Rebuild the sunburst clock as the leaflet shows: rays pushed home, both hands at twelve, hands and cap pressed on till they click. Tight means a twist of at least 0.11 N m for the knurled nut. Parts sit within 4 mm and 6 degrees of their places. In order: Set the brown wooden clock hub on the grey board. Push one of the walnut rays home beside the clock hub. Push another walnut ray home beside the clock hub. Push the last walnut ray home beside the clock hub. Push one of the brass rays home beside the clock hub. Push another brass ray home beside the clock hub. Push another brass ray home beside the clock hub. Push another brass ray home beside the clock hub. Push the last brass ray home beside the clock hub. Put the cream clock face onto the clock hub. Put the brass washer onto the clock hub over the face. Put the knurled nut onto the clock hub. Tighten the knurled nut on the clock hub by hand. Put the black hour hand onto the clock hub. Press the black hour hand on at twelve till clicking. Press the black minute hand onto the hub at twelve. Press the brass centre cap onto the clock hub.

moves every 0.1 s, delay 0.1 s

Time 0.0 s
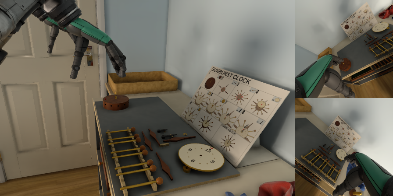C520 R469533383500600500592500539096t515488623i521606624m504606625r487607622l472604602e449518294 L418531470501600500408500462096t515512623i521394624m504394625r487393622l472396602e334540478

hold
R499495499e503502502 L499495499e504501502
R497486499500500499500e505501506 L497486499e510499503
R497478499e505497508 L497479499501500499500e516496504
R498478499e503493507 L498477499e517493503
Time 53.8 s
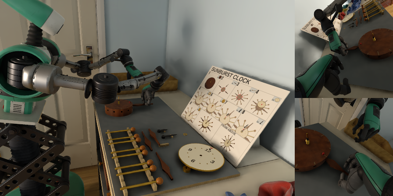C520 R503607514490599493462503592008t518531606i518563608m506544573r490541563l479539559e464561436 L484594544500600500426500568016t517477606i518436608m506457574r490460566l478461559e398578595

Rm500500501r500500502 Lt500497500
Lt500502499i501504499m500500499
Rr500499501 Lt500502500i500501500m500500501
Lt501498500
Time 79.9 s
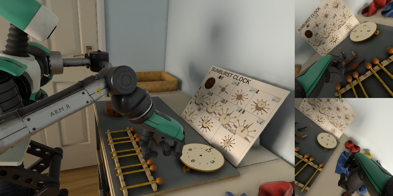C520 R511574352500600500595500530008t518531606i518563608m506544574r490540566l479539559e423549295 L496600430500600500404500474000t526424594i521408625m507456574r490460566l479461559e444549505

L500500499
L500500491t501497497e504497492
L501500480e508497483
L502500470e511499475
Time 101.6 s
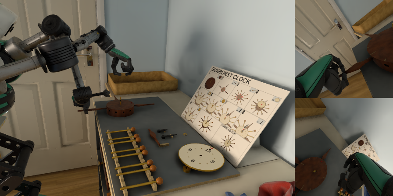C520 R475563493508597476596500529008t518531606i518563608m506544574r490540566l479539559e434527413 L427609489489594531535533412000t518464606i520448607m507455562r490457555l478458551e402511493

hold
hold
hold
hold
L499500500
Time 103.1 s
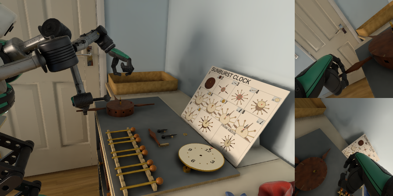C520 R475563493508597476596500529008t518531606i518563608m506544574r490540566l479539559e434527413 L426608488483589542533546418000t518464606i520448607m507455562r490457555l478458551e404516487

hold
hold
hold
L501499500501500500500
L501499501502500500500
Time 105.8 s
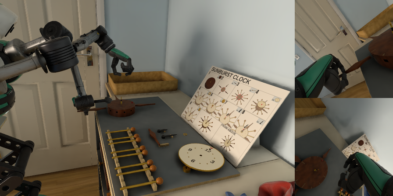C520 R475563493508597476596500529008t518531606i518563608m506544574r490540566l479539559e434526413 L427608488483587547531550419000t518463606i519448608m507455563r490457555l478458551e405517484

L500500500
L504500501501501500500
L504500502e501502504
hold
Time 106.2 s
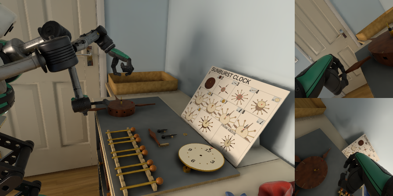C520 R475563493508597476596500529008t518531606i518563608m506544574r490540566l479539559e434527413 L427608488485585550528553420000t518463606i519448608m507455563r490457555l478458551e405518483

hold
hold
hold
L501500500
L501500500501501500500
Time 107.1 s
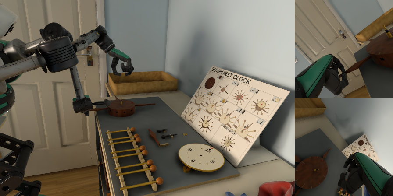C520 R475563493508597476596500529008t518531606i518563608m506544574r490540566l479539559e434527413 L429609489485585551527553420000t518463606i519448608m507455563r490457555l478458551e406520485

Le502505505
hold
hold
L500500500
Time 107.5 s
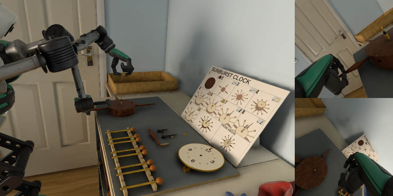C520 R475563493508597476596500529008t518531606i518563608m506544574r490540566l479539559e434527413 L430608489485585551527553420000t518463606i519448608m507455563r490457555l478458551e407521488

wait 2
L505500502
L510499504e503507504
L511499504e503509509
L509500504e503507508
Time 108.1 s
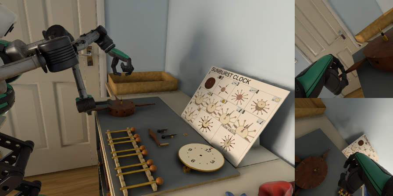C520 R475563493508597476596500529008t518531606i518563608m506544574r490540566l479539559e434526413 L433608490485585551527553420000t518463607i519448608m507455563r490457555l478458551e407523489

L505501502e502507504
L502499501501500499500
hold
L500500500
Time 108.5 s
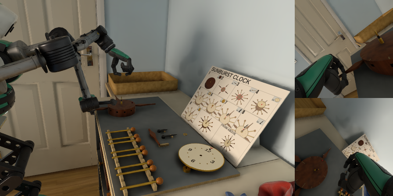C520 R475563493508597476596500529008t518531606i518563608m506544574r490540566l479539559e434527413 L435608491486584552528554420000t518463607i519448608m507455563r490457555l478458551e408525490

hold
hold
Rt500501500i500499500 Lt502486491i502511493
Lt501495497i501504498
Lt500501500i500499500
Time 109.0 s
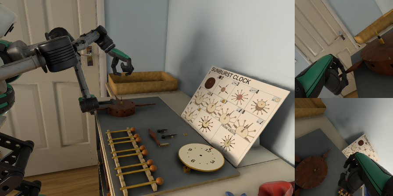C520 R475563493508597476596500529007t518531606i518563608m506544574r490540566l479539559e434527413 L435608491486584552528554420000t518463607i519448608m507455563r490457555l478458551e408525490

Lt500501500
Lt500502500i499498500
Lt500502500i499498500
Lt500506500i499493500m500500502r500501501l500501501
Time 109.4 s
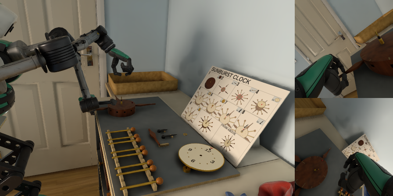C520 R475563493508597476596500529006t518532606i518563608m506544574r490540566l479539559e434527413 L435608491486584552528554420000t518465607i519446608m507455563r490457555l478458551e408525490

Lt500507500i499491500m500501505r500501502
Lt500504500m500502507r500502506l501502505
Lt500500499m499501507r500501504l501501504
L500498500t500498500i500499500m499500506r500500505l500500505
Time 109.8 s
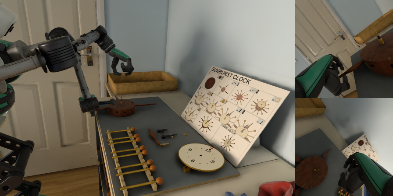C520 R475563493508597476596500529006t518532606i518563608m506544574r490540566l479539559e434527413 L435608491486584552528554420009t518471607i518437608m507457569r490459559l478460554e408525490

L500491500r500501505l500501504e499498507
R500500499 L500480500r500501505l501501504e497495513
R504502493501500500500 L499469500m500500502e493484510
R508504485 L499459501m500500501e488471501
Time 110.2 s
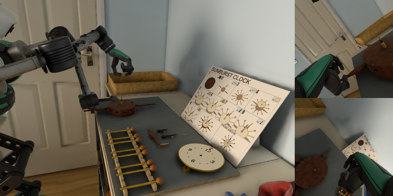C520 R475563493508597476596500529006t518532606i518563608m506544574r490540566l479539559e434527413 L435603491486585552528553420007t518469607i518436608m506456573r490460565l479461559e407524493

R515508472503500501500 L499451502e481460496
R521512462504501502500 L497448506499501501500e476457499
R527514455505501502500 L493457517496510501500e470459519
R529516452505501502500 L488471528492520501500e464464540
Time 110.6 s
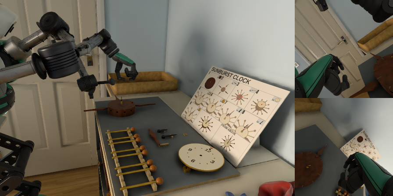C520 R481567480506598480596500529006t518532606i518563608m506544574r490540566l479539559e439529401 L434584493487585551526552419007t518469607i518436608m506457574r490460566l479461560e400509493

R529517450505500502500 L484485539490528501500e457474558
R529516450505500502500 L482491544489530501500
R529516450505501502500 L481495546489531501500
R529516451505501502500 L482495544490530501500
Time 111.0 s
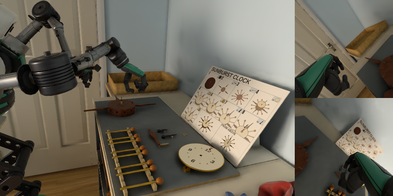C520 R493574460504599488596500528006t518532606i518563608m506544574r490540566l479539559e443534380 L429578509503592540491540409007t518469607i518436608m506457574r490460566l479461560e383497515

R524513458504500502500e497509464 L484496537492526502500
R519511466503500501500 L487497530493521502500
R516509471503500501500 L489498527494518502500e440535545
R517510471503501501500 L490499526495517503500e443561550
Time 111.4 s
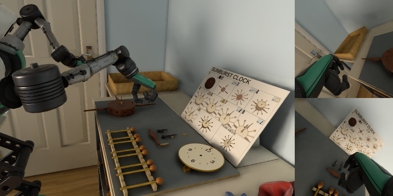C520 R502579444502600493596500528006t518532606i518563608m506544574r490540566l479539559e442538364 L424577522512596525458528414007t518469607i518436608m506457574r490460566l479461560e354499539

R518510470503501501500 L491499528495518505500e444582546
R518512470503501501500 L490499530495519506500e445592532
R517514470503500501500 L488498531496520506500
R514524474502500501500 L486499533495523507500
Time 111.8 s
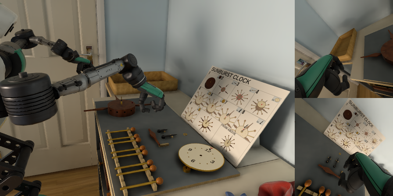C520 R510585431500600498596500527006t518532606i518563608m506544574r490540566l479539559e439543353 L420576535511598514432517429007t518469607i518436608m506457574r490460566l479461560e327539559

R512531479502500501500 L485499538494526508500e461577490
R507539487 L485499541494527508500e470550486
R503540494 L485498541495527508500e478523489
R500533499 L489497532496522506500e487507494
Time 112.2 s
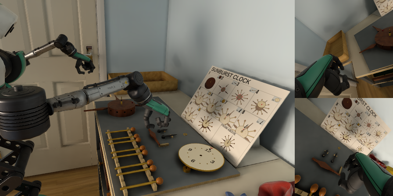C520 R513597425499600500596501527006t518532606i518563608m506544574r490540566l479539559e438547350 L415575548504600504412506453007t518469607i518436608m506457574r490460566l479461560e316560556

R499523500 L492498521497515504500e492500497
R500511500 L496498510498508502500e496497499
hold
L500501500
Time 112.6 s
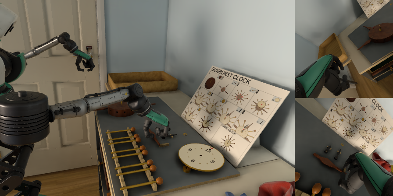C520 R513605425500600500596500527006t518532606i518563608m506544574r490540566l479539559e438550350 L412574556500600500404500471007t518469607i518436608m506457574r490460566l479461560e312561554

hold
hold
hold
R500500506
R501502512
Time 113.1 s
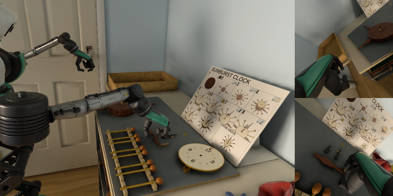C520 R513605425500600500596500527006t518532606i518563608m506544574r490540566l479539559e438551350 L413574556500600500404499471007t518469607i518436608m506457574r490460566l479461560e312561554

R501506513
R501508508
R501510503
R500510501
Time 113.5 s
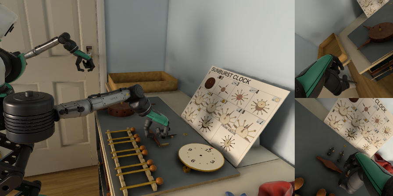C520 R514607429499600500596501527006t518532606i518563608m506544574r490540566l479539559e439552354 L413574556500600500404499471007t518469607i518436608m506457574r490460566l479461560e312561554

R500511500
R500509500
R500505500
hold
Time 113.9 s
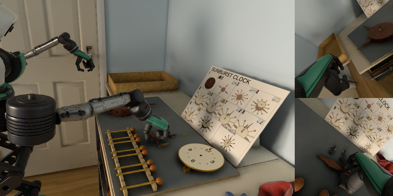C520 R514612429499600500596501527006t518532606i518563608m506544574r490540566l479539559e439554355 L413574556500600500404500471007t518469607i518436608m506457574r490460566l479461560e312561554

hold
Rt499502500i500497500
R500500500t499504500i500495500
Ri501495500
Rt500503500i501495500
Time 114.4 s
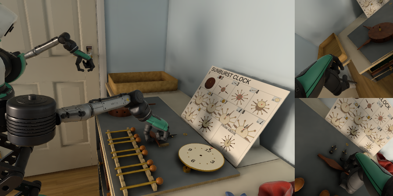C520 R514612429500600500596500527002t517534606i518559608m506544574r490540566l479539559e439554355 L413574556500600500404500471007t518469607i518436608m506457574r490460566l479461560e312561554

Ri501495500
Rt500502500i500495500
Rt500498500i500499500
Rt501504497i501494496m500500499r500501499l500500499
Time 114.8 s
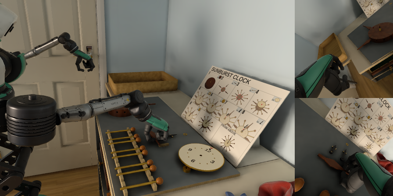C520 R514612429500600500596500527000t517536607i519555609m506544574r490540566l479539559e439554355 L413574556500600500404500471007t518469607i518436608m506457574r490460566l479461560e312561554

Rt502511493i503489492m500500497r500500497l501500497
Rt502516490i503485489
R500499500i503487491m500500497r500500497
R500495500t502515492i503486491m500500497r500500497l501500498
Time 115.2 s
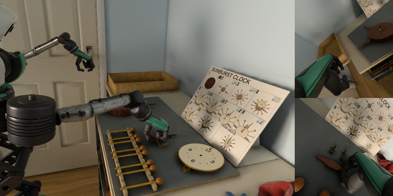C520 R514612429500600500596500527000t518537605i519553607m507544571r490540563l479539557e439554355 L413574556500600500404499471007t518469607i518436608m506457574r490460566l479461560e312561554

R500491500m500500497l500500498
R500487500m500500497r500500497l500500498
R500485500m500500497r500500497l500500498
R500484500e500491499
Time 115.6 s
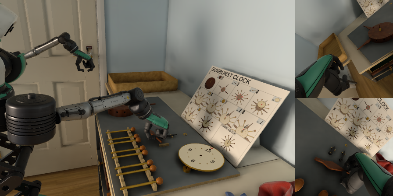C520 R514609429500600500596500527000t517538604i519553607m507544568r490540560l479539555e439553354 L413574556500600500404499471007t518469607i518436608m506457574r490460566l479461560e312561554

R499485500m500500497r500501498l500501498
R499490500
hold
Rm500501498r499501499l500501499
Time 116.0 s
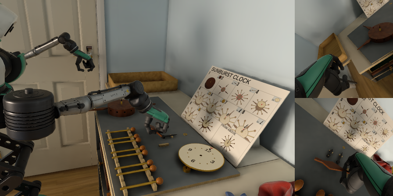C520 R514604429500600500596500527000t517538604i519553607m507544565r490541558l479540552e439550354 L413574556500600500404500471007t518469607i518436608m506457574r490460566l479461560e312561554

hold
hold
R498493503t503514493r500501499l500501499 L507500497500499501500
R493488507501501499500 L517501492499498503500
R483489519502502498500 L531501486498498506500
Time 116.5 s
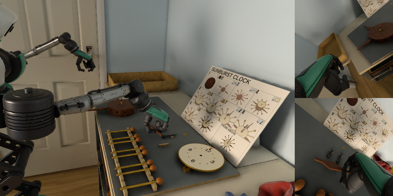C520 R513601431500600500596500526000t517538605i519553607m507545563r490542556l478542551e439549354 L416574555498600499405498469007t518469607i518436608m506457574r490460566l479461560e314557556

R472496530503503498500 L542502480497498508500
R464499539504503498500e504499512 L551503476497497509500e557446510
R461500542504504497500e505499516 L556504474496496510500e567451503
R460500543504504497500e506500521 L558505471496496510500e573458494
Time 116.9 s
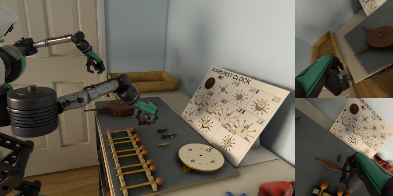C520 R502600443503600505597496523000t517538605i519553607m507545563r490542556l478542551e440549356 L431576547486599495407486467007t518469607i518436608m506457574r490460566l479461560e329541559

R462503541504504497500e507503524 L558503473496496510500e573464486
R471510531503503498500 L557504473496496509500e573472478
R480518521502502499500 L557504473495496509500
R490520510 L558503473495496509500
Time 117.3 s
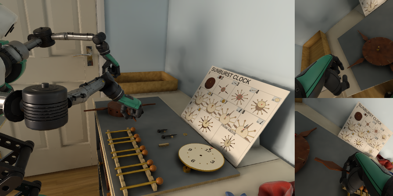C520 R489603458507599509598491517000t517538605i519553607m507545563r490542556l478542551e443550365 L454578535472595489412470463007t518469607i518436608m506457574r490460566l479461560e359526553

R496517504 L557503473495496510500
R500510500 L551504475496496509500
L546505478496496508500
L536510482497497506500
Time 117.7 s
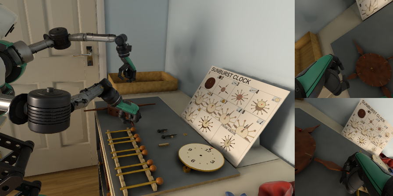C520 R487609460507599509598491517000t517538605i519553607m507545563r490542556l478542551e443554367 L475579524459589481420455461007t518469607i518436608m506457574r490460566l479461560e387525537

L526520486497498503500
L515525493499499501500
L506523498
L501514500500500500500
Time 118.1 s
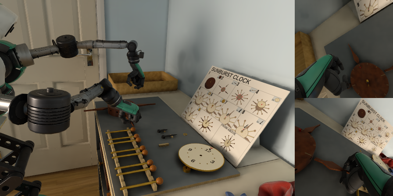C520 R487609460507599509598491517000t517538605i519553607m507545563r490542556l478542551e443554367 L484587518455586477423450460007t518469607i518436608m506457574r490460566l479461560e401533521

L499506501
L500501500
hold
hold
